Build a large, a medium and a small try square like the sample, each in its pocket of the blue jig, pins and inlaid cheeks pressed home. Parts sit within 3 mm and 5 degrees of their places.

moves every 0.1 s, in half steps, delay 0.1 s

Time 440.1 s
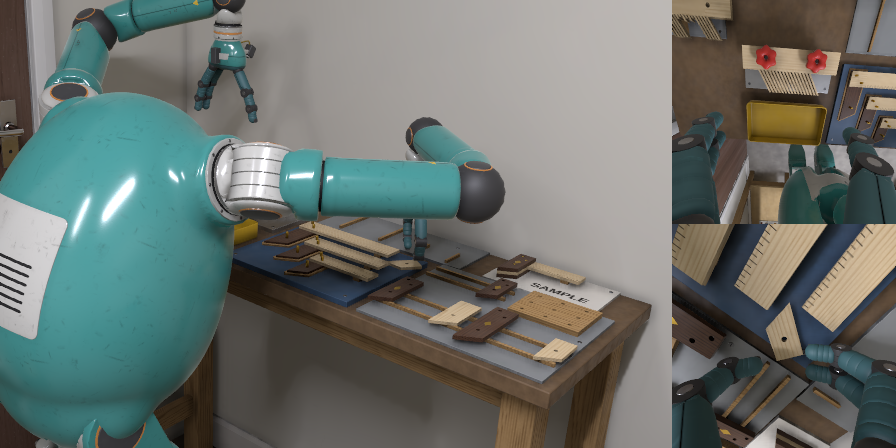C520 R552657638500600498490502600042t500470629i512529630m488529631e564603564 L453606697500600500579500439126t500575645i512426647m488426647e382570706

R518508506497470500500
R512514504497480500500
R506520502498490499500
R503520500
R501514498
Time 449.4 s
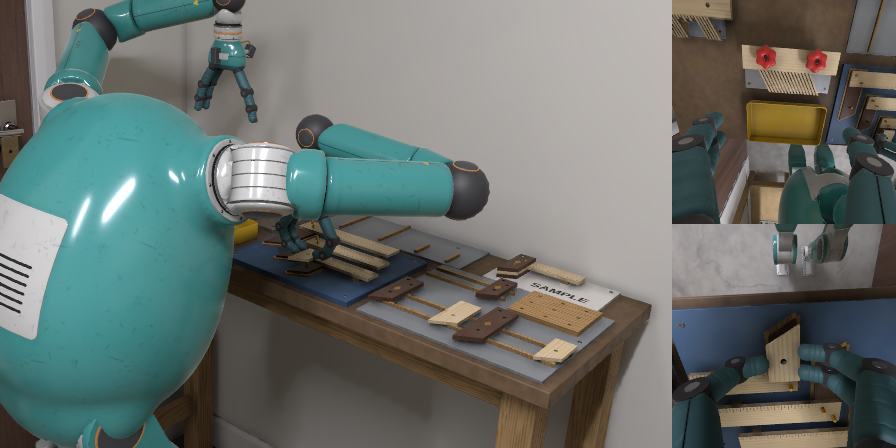C520 R499655625498600502421497562027t500477630i512521631m488521631e561607580 L453606697500600500579500439126t500575645i512426647m488426647e382570706

R498504499
R500504497501500498500
R501504498
R500504500
R500506500
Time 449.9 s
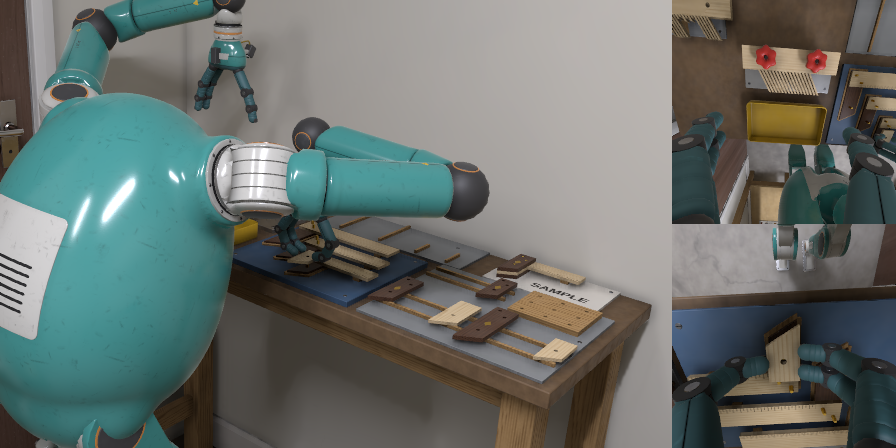C520 R499656624500600505421497562027t500477630i512521631m488521631e561607580 L453606697500600500579500439126t500575645i512426647m488426647e382570706

hold
R500502500
hold
hold
R498504499
R498508499
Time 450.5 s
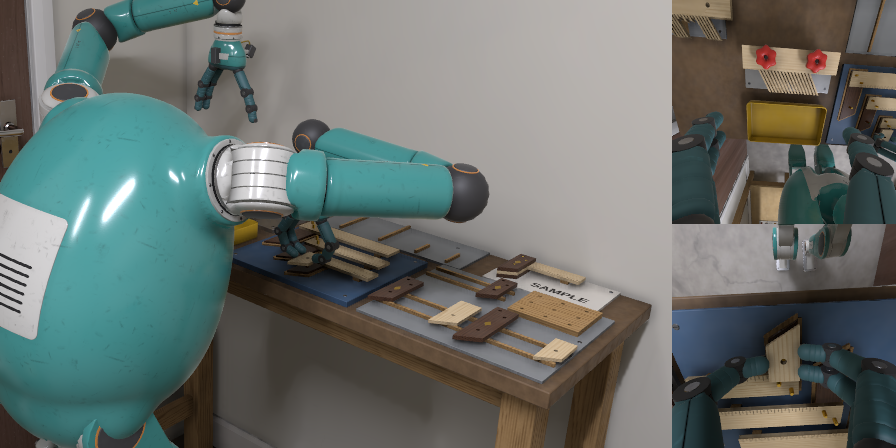C520 R499657624500600505421497562027t500477630i512521631m488521631e561608580 L453606697500600500579500439126t500575645i512426647m488426647e382570706

R498510499
R500510500
R500510500
R500508500t500507496i500495498m500495498
R502506501t500502499i500498499m500498499
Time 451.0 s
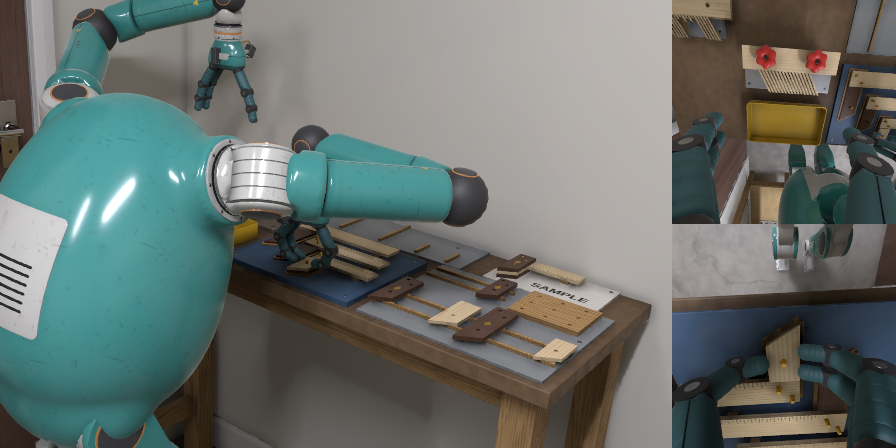C520 R499660624500600504421497562027t500477630i512521631m488521631e561610579 L453606697500600500579500439126t500575645i512426647m488426647e382570706

Rt500499500i500501500m500501500
Rt500498500i500502500m500502500
Rt500496500i500504500m500504500
R500500500t500495500i500505500m500505500
hold
Rt500498500
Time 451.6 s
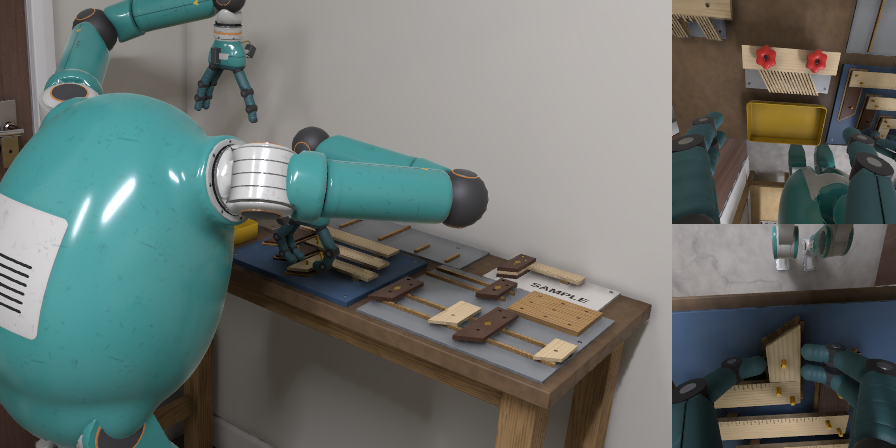C520 R499661624500600505421497562035t500473630i512525631m488525631e561610579 L453606697500600500579500439126t500575645i512426647m488426647e382570706

hold
Rt500501500
Rt500501500
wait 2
R500480500
R504462498
R525454484
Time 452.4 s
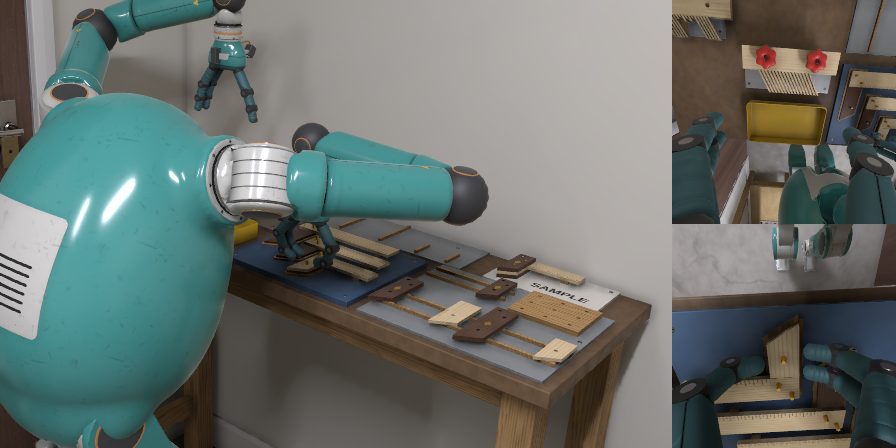C520 R499657624500600505421497562037t500472630i512527631m488527631e561609580 L453606697500600500579500439126t500575645i512426647m488426647e382570706

R547458468499498502500t500499500i500501500m500501500e518452425
R568474454
R579492447t500498500
R581500444497500500500t500499500i500501500
R583500445t500499500i500501500m500501500
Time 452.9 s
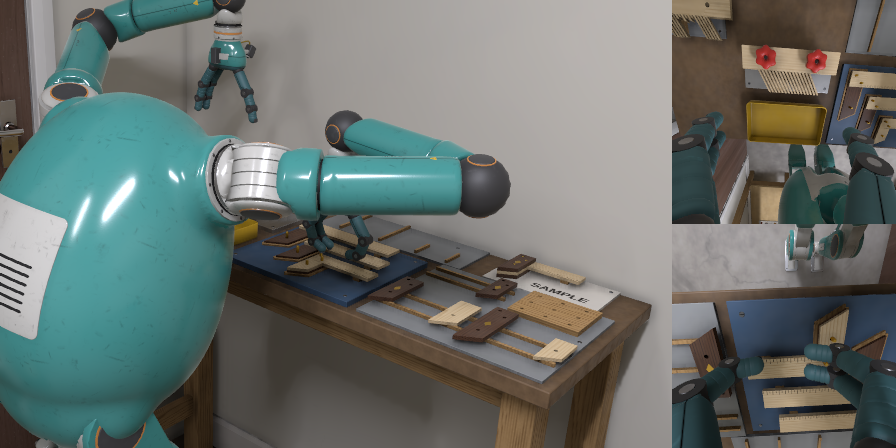C520 R518650612499600504421497561039t500471630i512528631m488527631e563595550 L453606697500600500579500439126t500575645i512426647m488426647e382570706

R586500445
R584500444t500499500i500501500m500502500
R584500444497500500500i500501500
R584500444t500498500i500502500
R583500445i500501500
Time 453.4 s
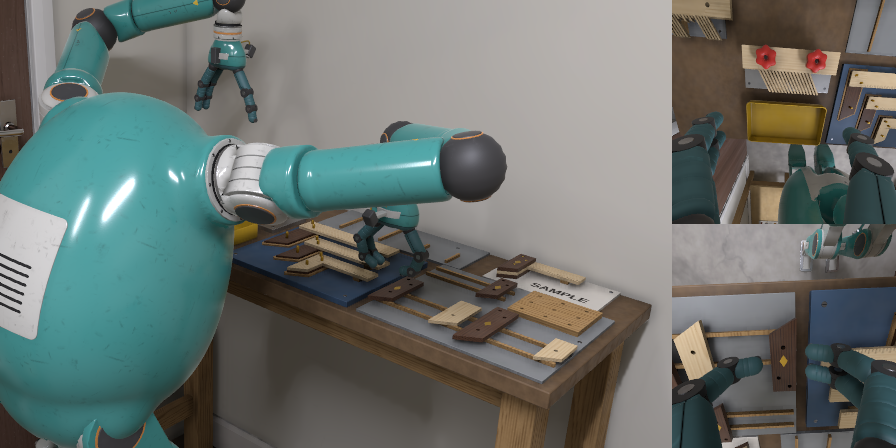C520 R539650598499600503421497561041t500470630i512529631m488529631e555582526 L452606697500600500579500439126t500575645i512426647m488426647e382570706

R581500444499498502500i500501500m500501500
R580500446i500501500
R574504451
R557514463498500499500
R537524475
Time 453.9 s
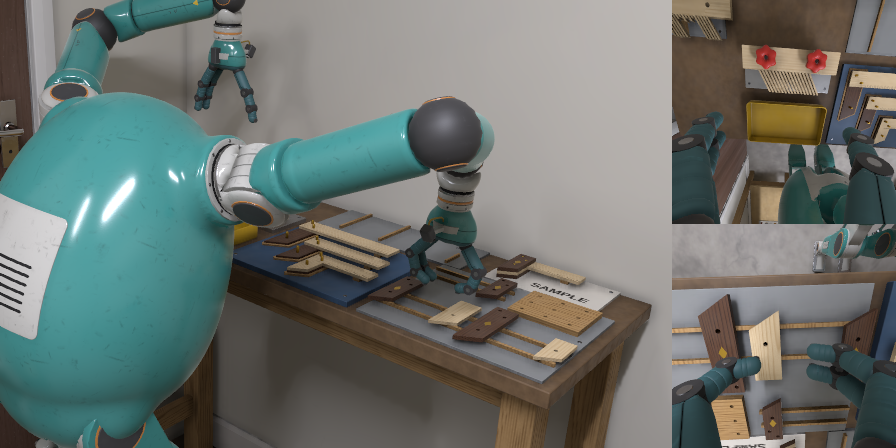C520 R562652583498600502421497561044t500469630i512530631m488530631e543568515 L452606697500600500579500439126t500575645i512426647m488426647e382570706

R517524488
R505518496
R500510500
hold
hold
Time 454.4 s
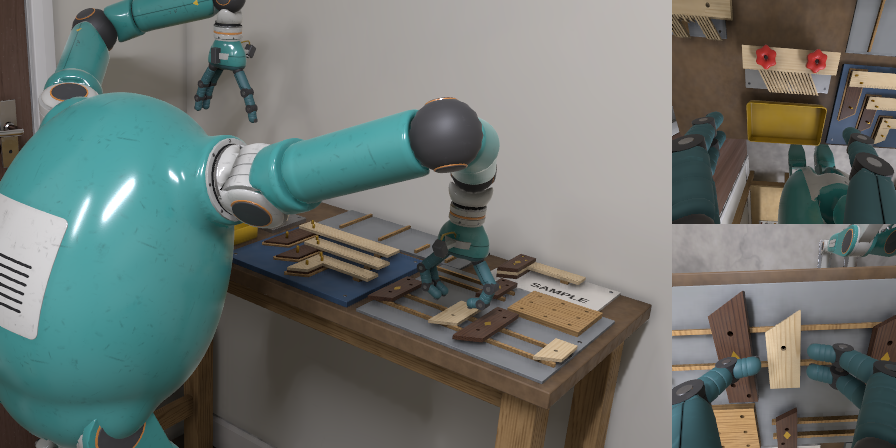C520 R564656582498600502421497561044t500469630i512530631m488530631e544569515 L452606697500600500579500439126t500575645i512426647m488426647e382570706

hold
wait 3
R498510499
R498520499500502500500
R498522499500504500500
R501520498
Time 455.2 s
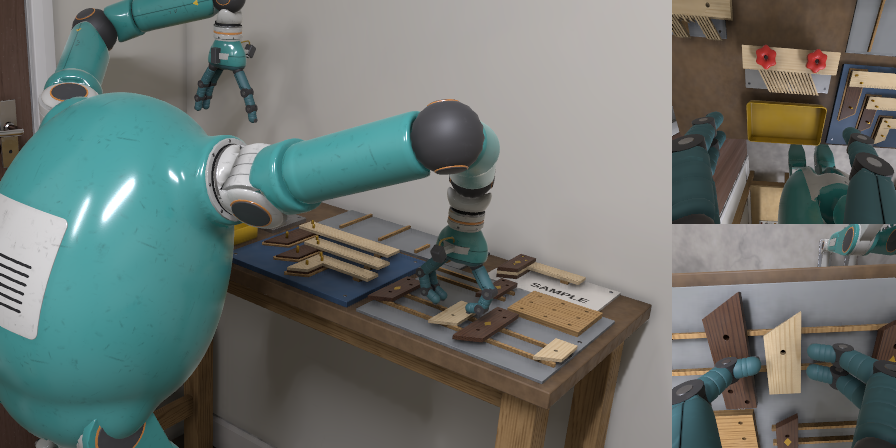C520 R564659582498600502422498562044t500469630i512530631m488530631e544570516 L453606697500600500579500439126t500575645i512426647m488426647e382570706

R501516498
R500512500
R496508502
R494504505
R492504507
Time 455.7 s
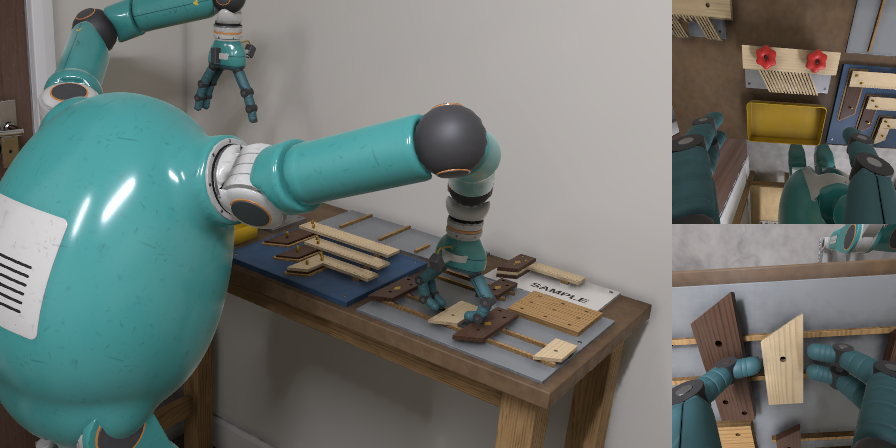C520 R563662582498600502422498562044t500469629i512530631m488530631e545571516 L452606697500600500579500439126t500575645i512426647m488426647e382570706

R492504507
R494504505
hold
hold
Rt500505500i500496500m500495499
Rt500506500i500495500m500494499
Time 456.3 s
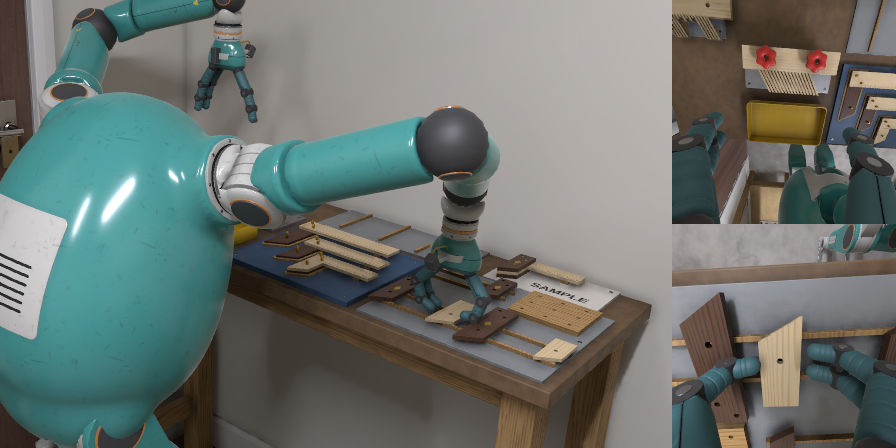C520 R562662583498600501422498562044t500469629i512530631m488530631e546572517 L452606697500600500579500439126t500575645i512426647m488426647e382570706

Rt500501500i500495500
R500500500i500495500m500495500
Rt500500499i500499500m500499500
Rt500504499i500498499m500498499
Rm500499499
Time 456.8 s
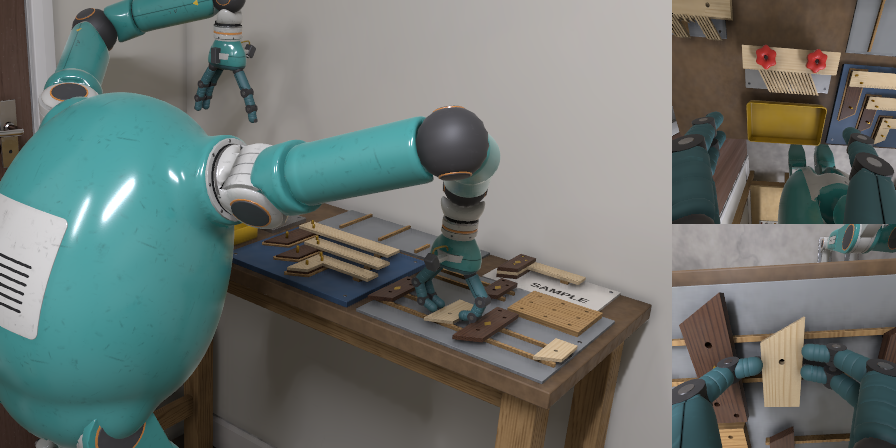C520 R562662583498600501422498562036t500471629i512525631m488524630e546572517 L452606697500600500579500439126t500575645i512426647m488426647e382570706

Rt500505499i500497499m500498499
R500498500m500497499
Rt500505499i500496499
Rt500506498m500496499
Ri500495499m500495499
hold
R500496500t500507497i500494498m500494498
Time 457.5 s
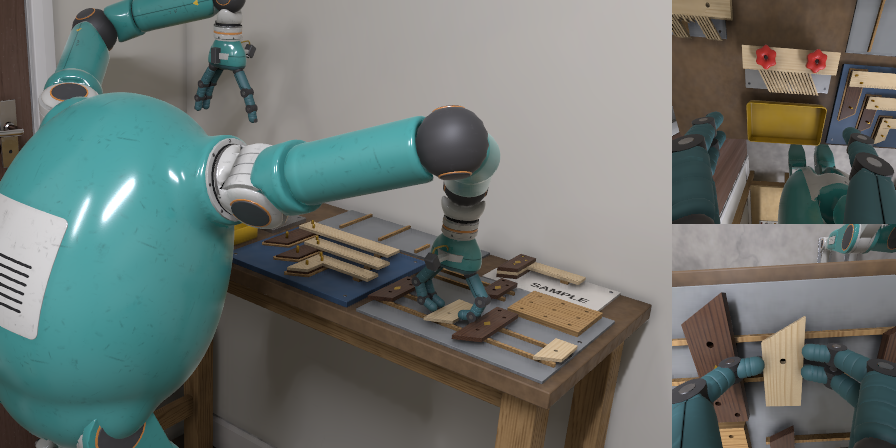C520 R562662583498600502422498562035t500472630i512525631m488524631e546572517 L453606697500600500579500439126t500575645i512426647m488426647e382570706

R500482500
R498466503t500509497i500493497m500493497
R487452517
R469450534
R450468555500498500500
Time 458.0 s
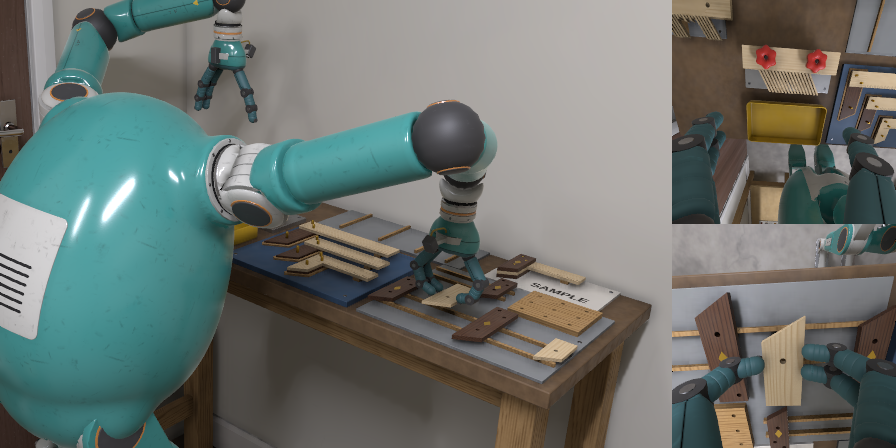C520 R560654586498600502422498562035t500472630i512525631m488524631e545570516 L452606697500600500579500439126t500575645i512426647m488426647e382570706

R436488569
R431498576
R430500575e553566572
R430500575500498500500e549562584
R431498576
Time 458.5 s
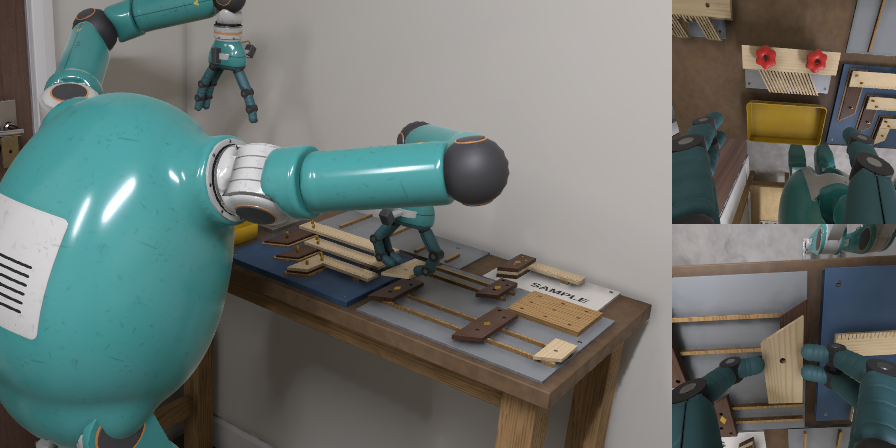C520 R542651604499600501421498561034t500472630i512525631m488524631e556584528 L453606697499600500579500439126t500575645i512426647m488426647e382570706

R430500575502498501500t500509496i500491497m500495499
R430500575
R430500575i500489496
R431500576
R430500575503498500500i500487495m500499500
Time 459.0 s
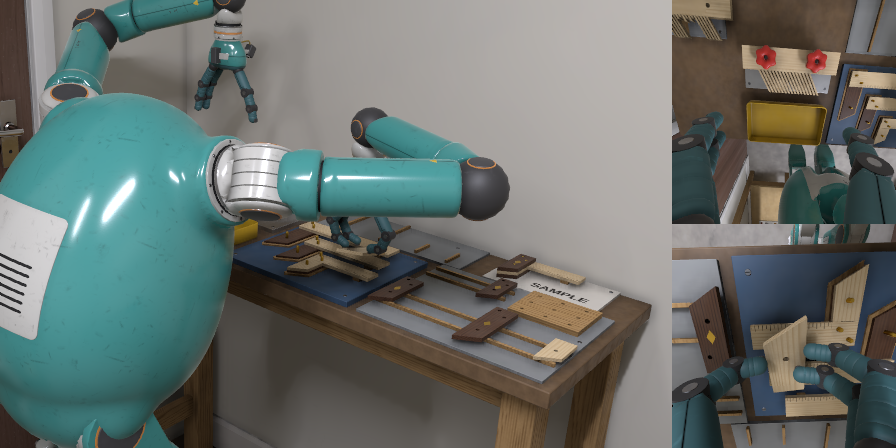C520 R522650625498600502420497560029t500475629i512527632m488516628e564599558 L453606697500600500579500439126t500575645i512426647m488426647e382570706

R430500575
R430500575
R430500575500498500500
R430498575e457502601
R431498573e452498592
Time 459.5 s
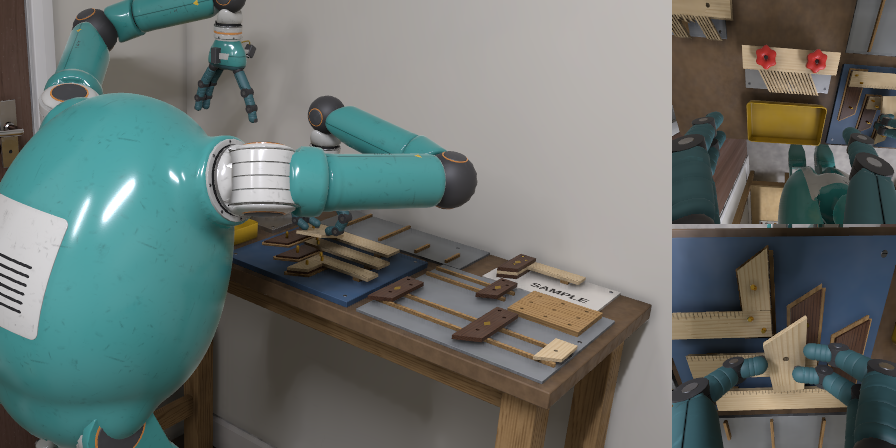C520 R500650648499600502419498559028t500475630i512527632m488515628e555606596 L453606697499600500579500439126t500575645i512426647m488426647e382570706

R436502569503498500500
R443506560
R462518539
R480526520
R494522508t500506497i500488495
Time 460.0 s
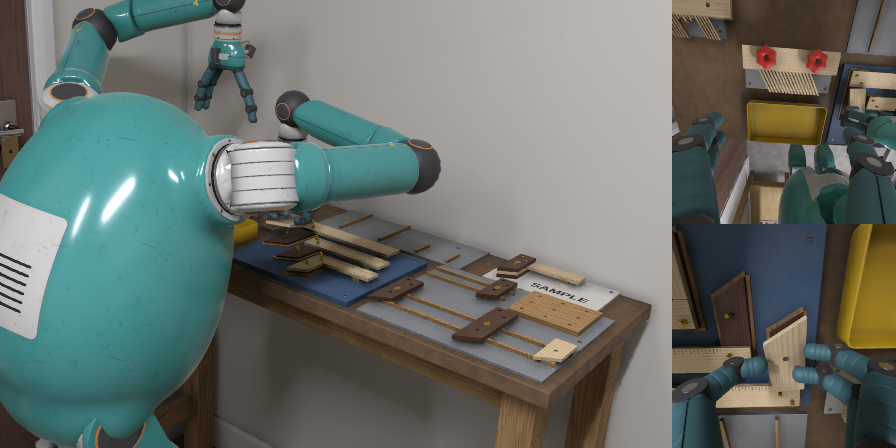C520 R487653661499600503419498558028t500475630i512527632m488515628e544608611 L452606697499600500579500439126t500575645i512426647m488426647e382570706

R499510502
hold
hold
R501500498
hold
R500500500
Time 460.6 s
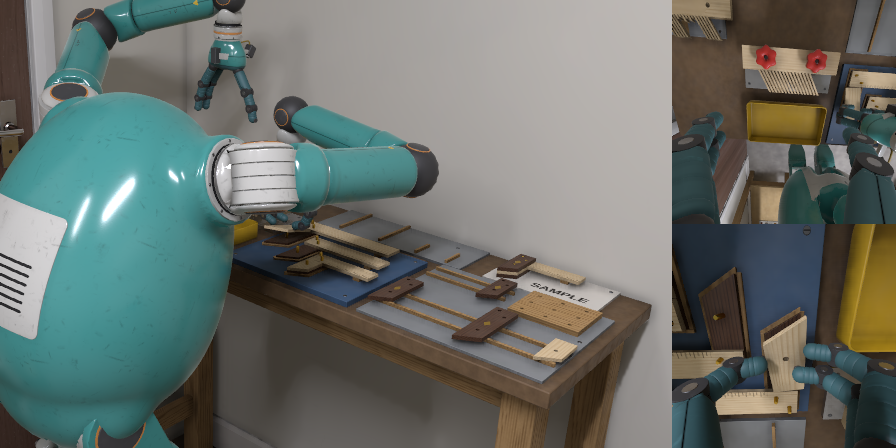C520 R487655662499600503419497558028t500475630i512527632m488515628e544609611 L452606697500600500579500439126t500575645i512426647m488426647e382570706

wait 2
R500500500501500498500
R500500500504502498500
R501500498508502496500
R501500498509504495500
R501500498511504493500
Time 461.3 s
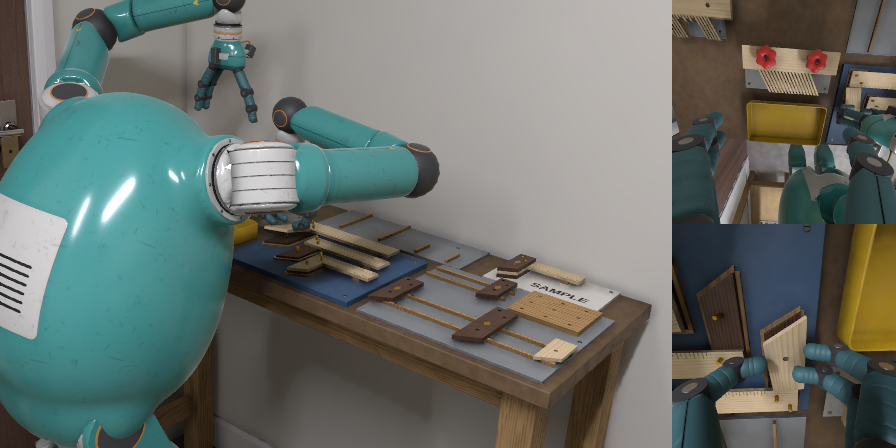C520 R487655661500600506419497559028t500475630i512527632m488515628e545609610 L452606697500600500579500439126t500575645i512426647m488426647e382570706

R501500498515504491500
R501500498515506491500
R502498497515506491500
R500498497513504493500
R500500497512504494500
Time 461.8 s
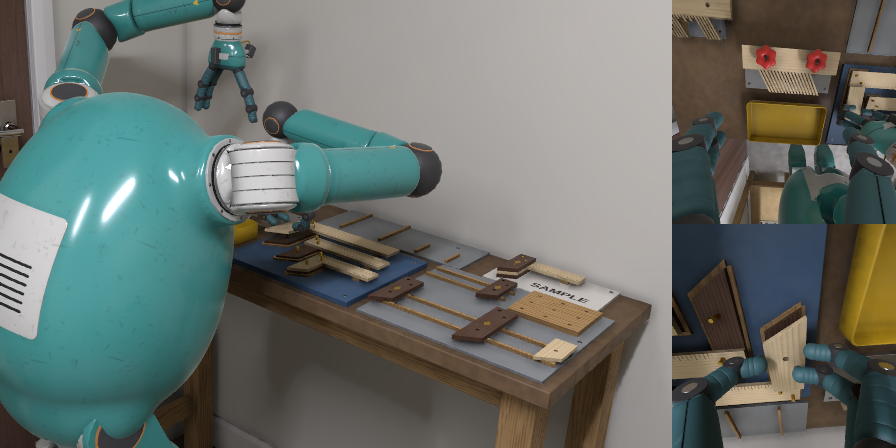C520 R488655661509598519422495562028t500475630i512527632m488515628e546608610 L452606697500600500579500439126t500575645i512426647m488426647e382570706

R501500498508502496500
R500500500505502496500
hold
R500500500
hold
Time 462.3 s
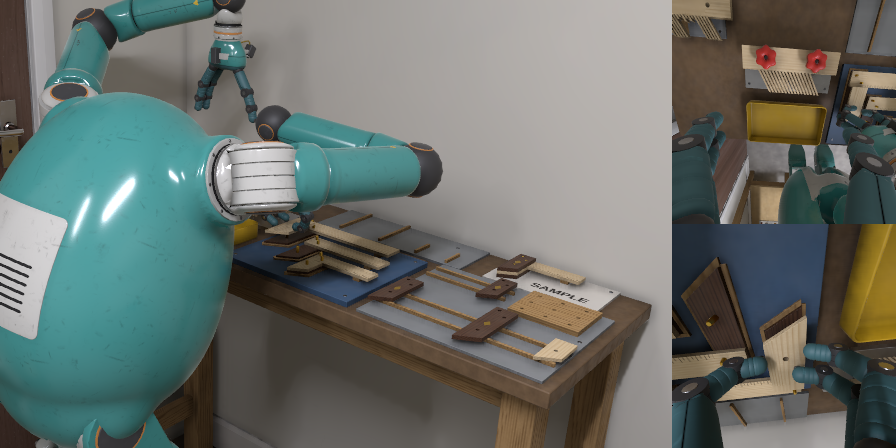C520 R488655661513596525423493564028t500475630i512527632m488515628e546608609 L453606697500600500579500439126t500575645i512426647m488426647e382570706

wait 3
R500502500
hold
R500502500
R500504500
hold
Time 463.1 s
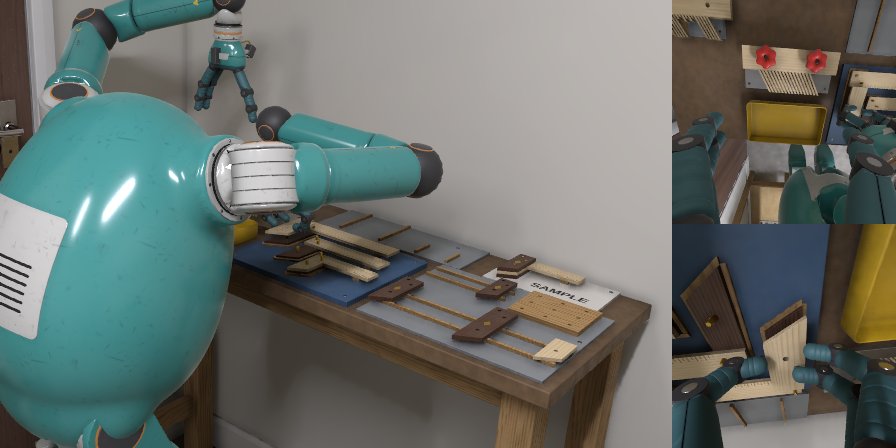C520 R488655661513596525423493564028t500475630i512527632m488515628e546608609 L453606697500600500579500439126t500575645i512426647m488426647e382570706

R498504499
R498506499
hold
hold
Rt500499502i500502502m500506502
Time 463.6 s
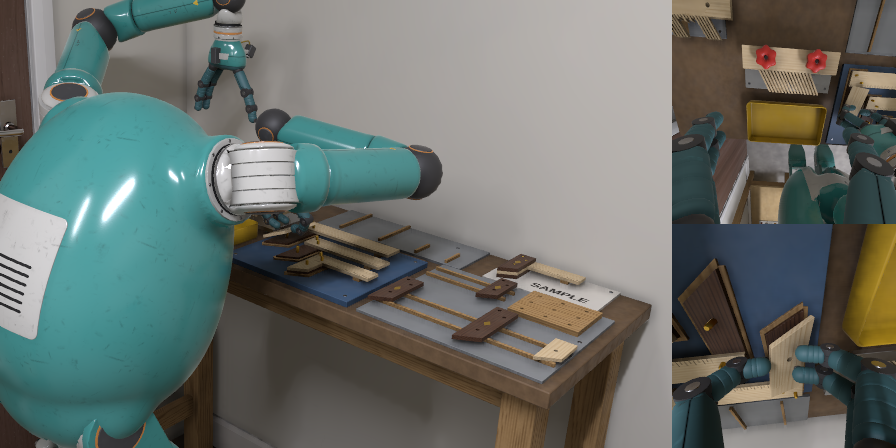C520 R488656661513596525423494564020t500479627i512517628m488515628e546609609 L453606697500600500579500439126t500575645i512426647m488426647e382570706

Rt500498503
Ri500505503m500505502
Rt500499502
hold
hold
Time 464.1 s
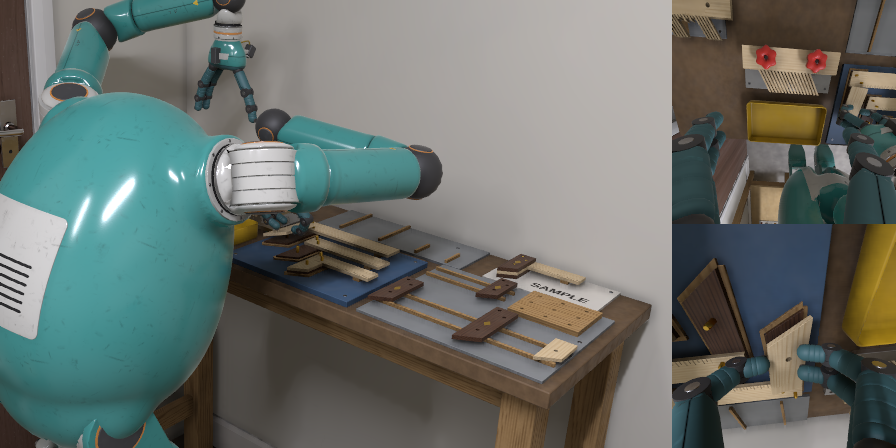C520 R488656661513596525423493564026t500477631i512521630m488521630e546609609 L453606697500600500579500439126t500575645i512426647m488426647e382570706

hold
Rt500500499
hold
Rt500501499
hold
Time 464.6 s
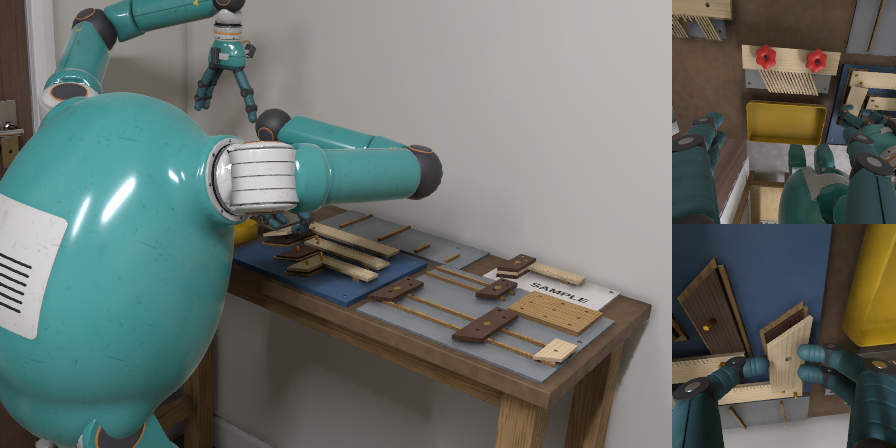C520 R488656661513596525423493564026t500477630i512521630m488521630e546609609 L453606697500600500579500439126t500575645i512426647m488426647e382570706

hold
R501500498t500499499i500502500m500502500
R501498498t500496499i500504500m500505500
R503496500t500495499i500505500m500506500
R503494500497500500500t500496500m500504500
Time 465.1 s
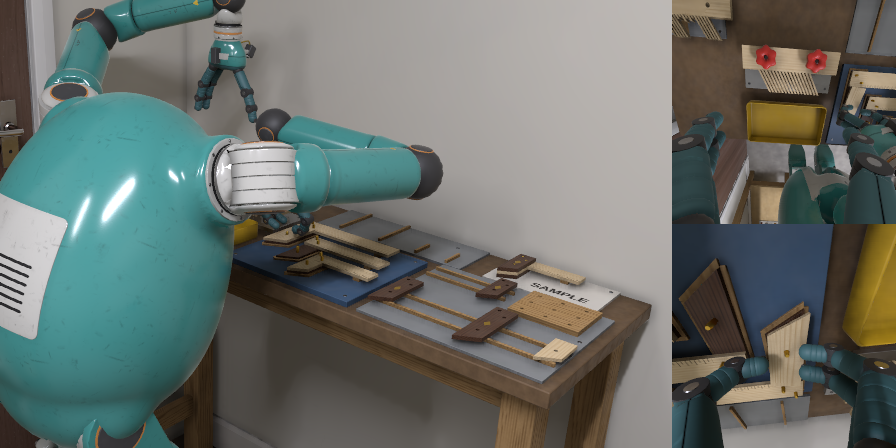C520 R488656661513596525423493564030t500476629i512523631m488523630e546609609 L453606697500600500579500439126t500575645i512426647m488426647e382570706

R502496501488502499500t500495500i500505500m500505500
R498498506478506498500t500497500i500503500m500502500
R495500506472506501500t500496500i500504500m500504500e476478532
R495498506469506501500i500503500e476462532
R498498506468508498500e470460532
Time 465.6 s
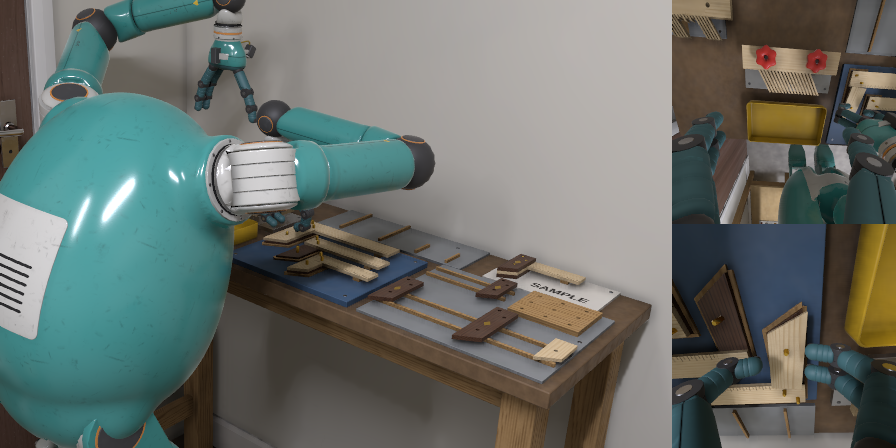C520 R488655661514599504426507567042t500469629i512529631m488529631e541603615 L452606697499600500579500439126t500575645i512426647m488426647e382570706

R497498508468506498500e468464531
R498500506474506500500e473474525
R499502504483504499500
R500500503490502500500e490490510
hold
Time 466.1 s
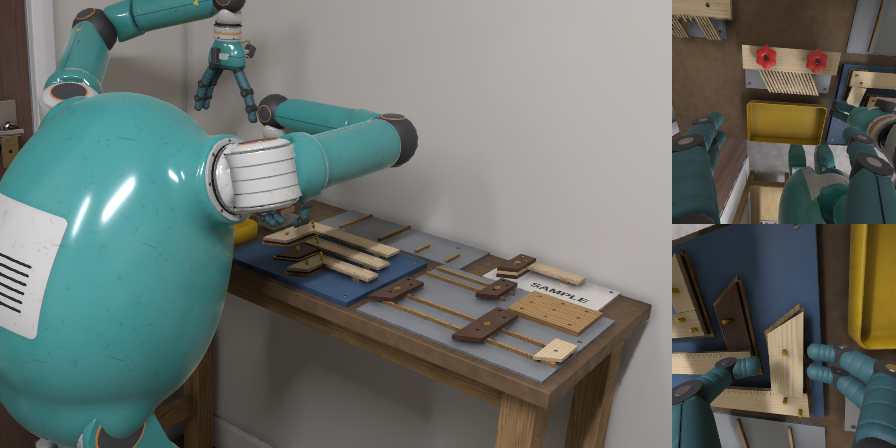C520 R487655662514598484429522567044t500469629i512530631m488530631e535598621 L453606697500600500579500439126t500575645i512426647m488426647e382569706

hold
hold
hold
R500502497509500505500
R501504496517500508500
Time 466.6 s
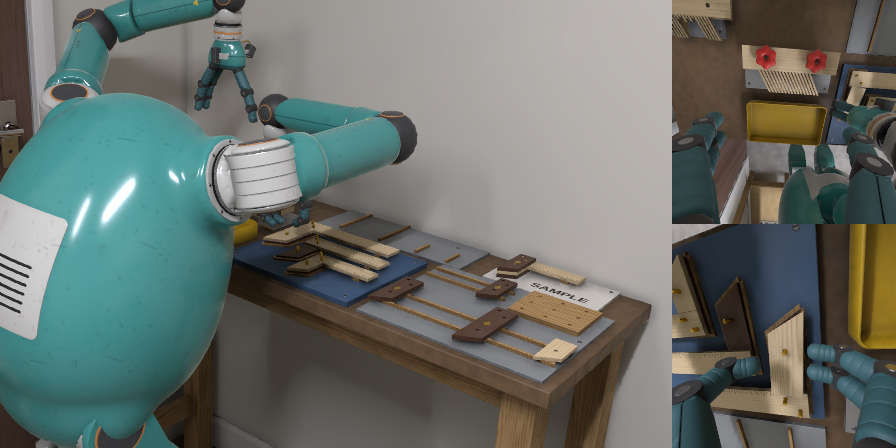C520 R487655662513598486429519568044t500469629i512530631m488530631e536597620 L452606697500600500579500439126t500575645i512426647m488426647e382570706

R504506495521500509500
R502508497523500510500
R502508497523498510500
R502506497518498509500
R501502498511500506500
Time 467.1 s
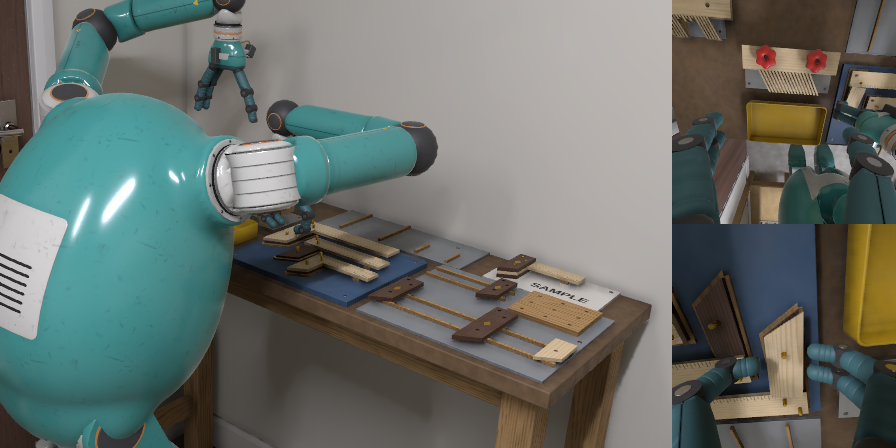C520 R488657662505600504427501569044t500469629i512530631m488530631e543599613 L453606697500600500579500439126t500575645i512426647m488426647e382570706

hold
hold
hold
hold
R500506500
R497512500
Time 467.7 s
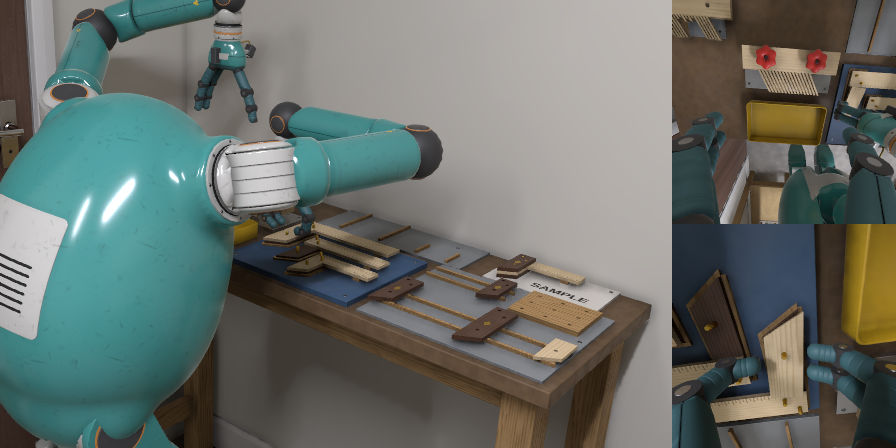C520 R488658662503600507428497569044t500469629i512530631m488530631e545600611 L453606697500600500579500439126t500575645i512426647m488426647e382570706

R497514500
R500510500
hold
hold
R500500500t500506500i500496500m500496500
Rt500507500i500495500m500495500
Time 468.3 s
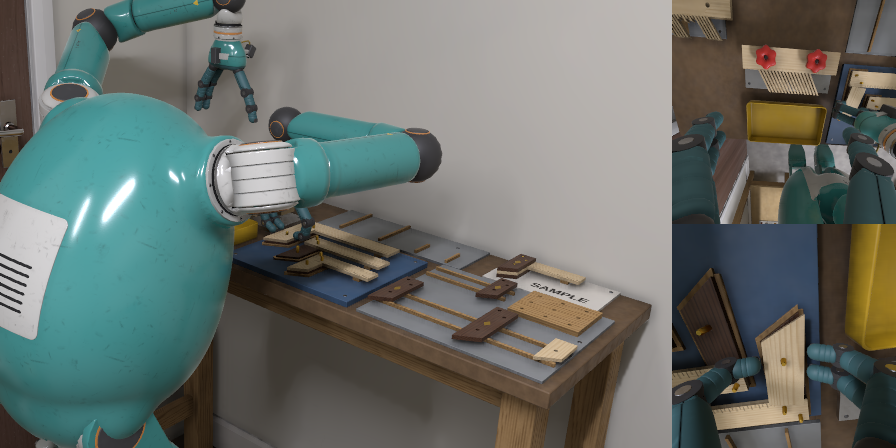C520 R488660662503600507428497569044t500469629i512530631m488530631e545602611 L453606697500600500579500439126t500575645i512426647m488426647e382570706

Ri500495500m500495500
Rt500501500i500495500m500495500
Rt500499500i500499500m500499500
Rt500502499i500498499m500498499
Rt500504498i500497499m500497499
Rt500503498i500498499m500499499
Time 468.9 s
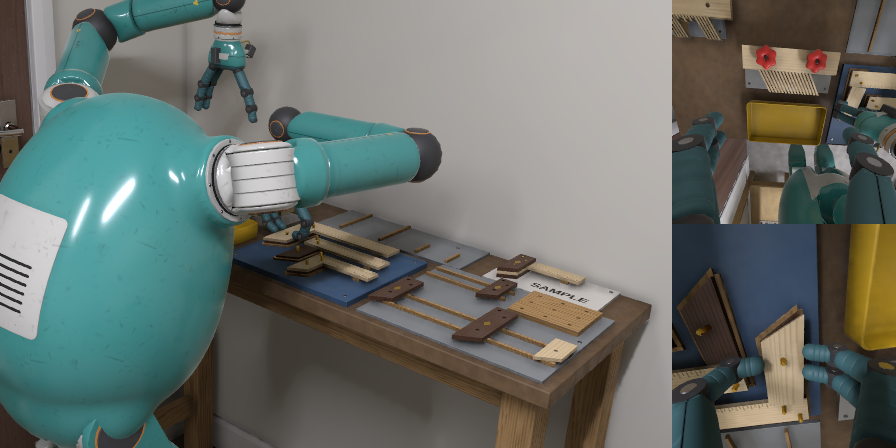C520 R488660662503600507428497569036t500472630i512526631m488526631e545602611 L452606697500600500579500439126t500575645i512426647m488426647e382570706

Rt500504498i500497499m500497499
Rt500505498i500496499
Rm500496499
Rt500506498i500495499
hold
R500502500502498501500t500507497i500494498m500495498
R500502500500494500500
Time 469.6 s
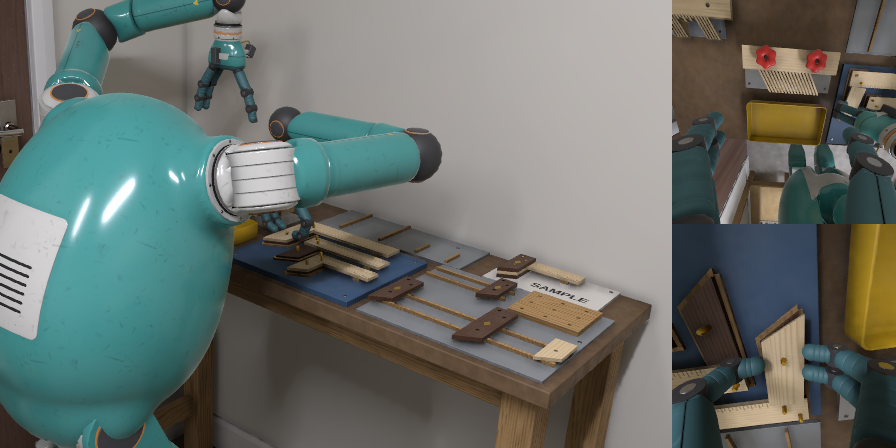C520 R488659662503600507428497569035t500473629i512525630m488525630e545602611 L452606697500600500579500439126t500575645i512426647m488426647e382570706

R500502500500490500500
R500500500500488500500
R500500500500488500500
R500500500500492500500
hold
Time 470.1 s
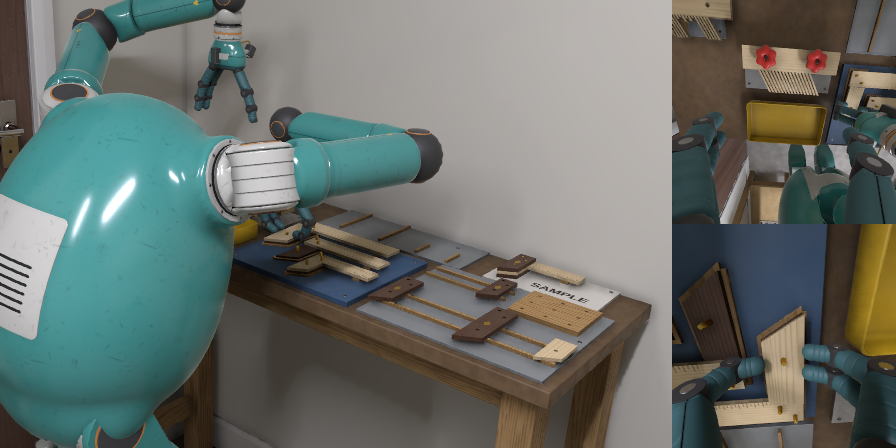C520 R488660662502600507421497562035t500473629i512525630m488525630e545602611 L453606697500600500579500439126t500575645i512426647m488426647e382570706

R498502499496500502500
R498504499494500505500
R500504500494500505500
R500504500495500504500
hold
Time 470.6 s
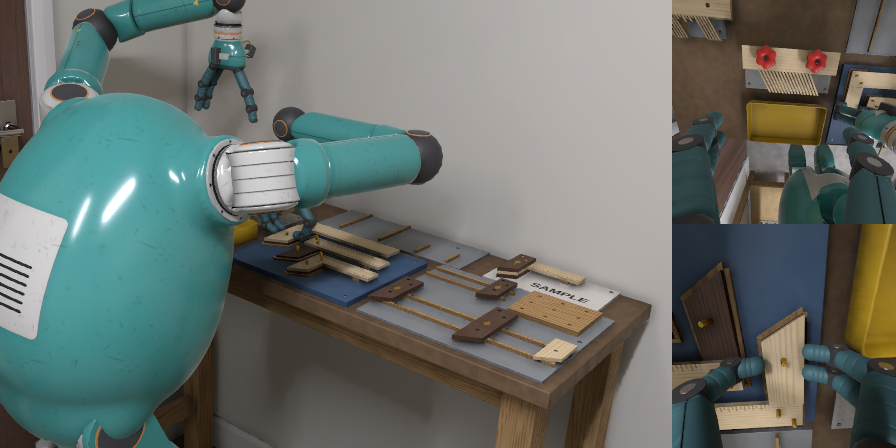C520 R488660662499600503421497561035t500473629i512525630m488525630e545603611 L453606697500600500579500439126t500575645i512426647m488426647e382570706

R500502500499500502500
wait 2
Rt500504499i500497499m500497499
Rt500500501i500499500m500499500
Rt500498500i500502500m500502500
Rt500497500i500503500m500503500
Rt500495500i500505500m500505500
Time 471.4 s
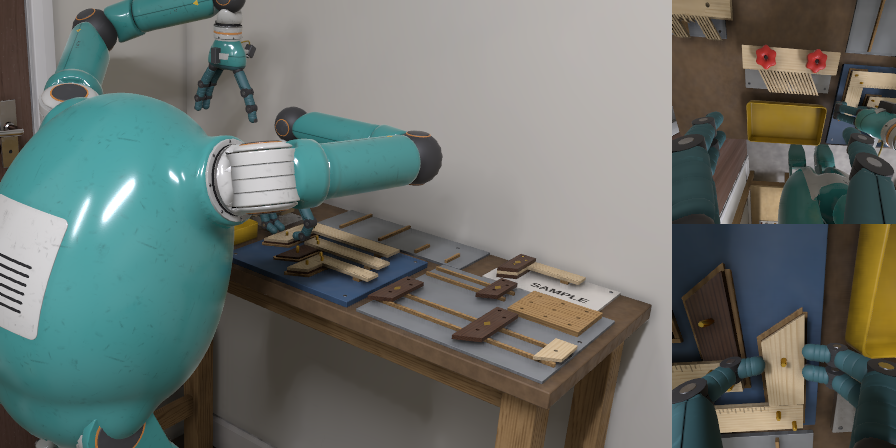C520 R488660662498600502421497561035t500473629i512525631m488525630e545603611 L452606697500600500579500439126t500575645i512426647m488426647e382570706

Rt500497500
R500500500t500498500
hold
hold
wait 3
R500480500
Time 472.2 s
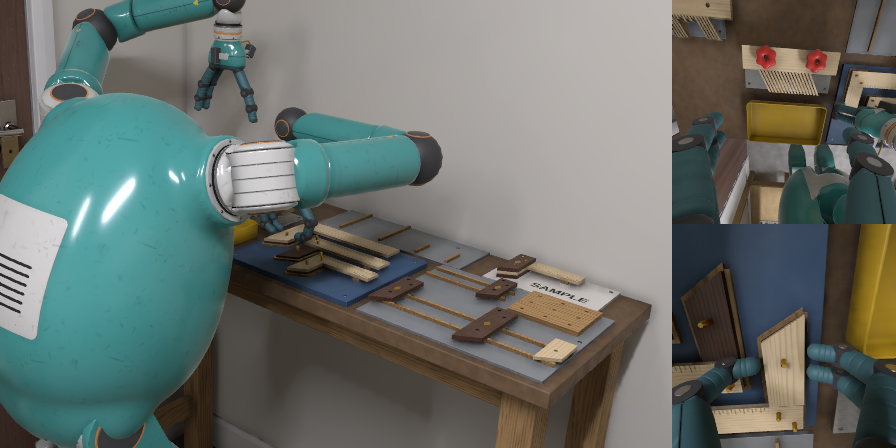C520 R488660662498600502421497561044t500468629i512530631m488530630e545603611 L453606697500600500579500439126t500575645i512426647m488426647e382570706

R502462497
R522456479
R543462457
R561476441
R568492431e549486414
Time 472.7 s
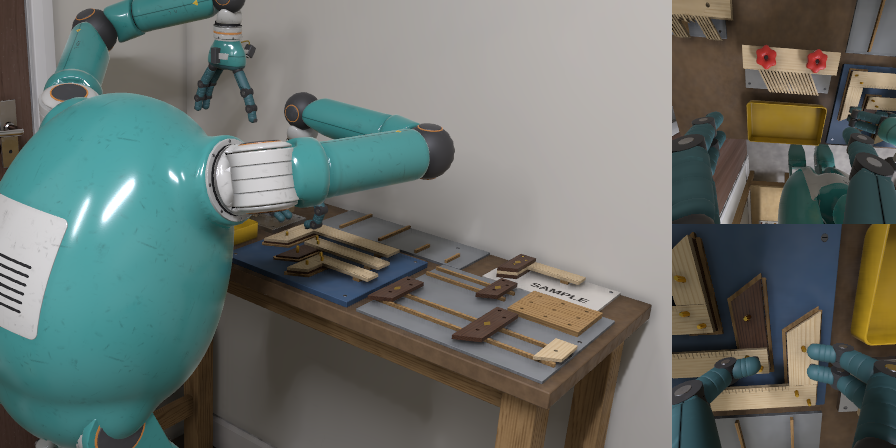C520 R496651653498600503421497561045t500468629i512530631m488530630e552598601 L452606697500600500579500439126t500575645i512426647m488426647e382570706

R572500429e545486406
R572500429
R571500428
R569500430
R572500429
